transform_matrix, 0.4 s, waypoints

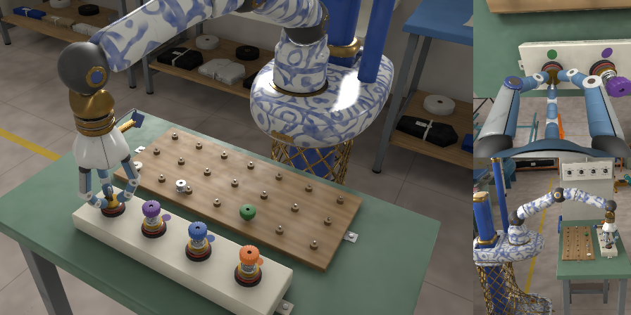R 668 -103 952, 0 -1 -100, 53 85 -1, 18, tips 0 -15 146, 16 9 146, -16 9 146. Base. Camera 1065 374 1498, -69 -38 -62, -50 87 2
matrix: -0.845 0.535 -0.001 0.668 0.535 0.845 -0.010 -0.103 -0.005 -0.009 -1.000 0.952; gripper: 0.018; thumb: 0.000 -0.015 0.146; index: 0.016 0.009 0.146; middle: -0.016 0.009 0.146
base: 0.000 0.000 0.000

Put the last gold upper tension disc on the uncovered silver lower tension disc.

matrix: -0.845 0.535 -0.001 0.668 0.535 0.845 -0.010 -0.103 -0.005 -0.009 -1.000 0.951; gripper: 0.034; thumb: 0.000 -0.025 0.146; index: 0.023 0.013 0.146; middle: -0.023 0.013 0.147
